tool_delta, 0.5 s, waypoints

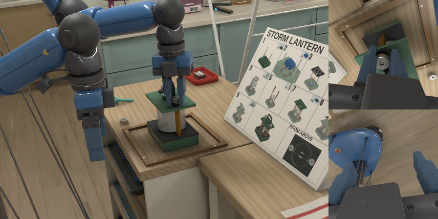R -165 379 721, 1 100 0, 10 0 -99, 94. L -1 395 957, 1 100 0, -97 1 24, 23. Base. Camera 539, -3 40 92, 100 8 0

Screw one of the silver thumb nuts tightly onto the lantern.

R500500500 L500503500500500534490 B500500500
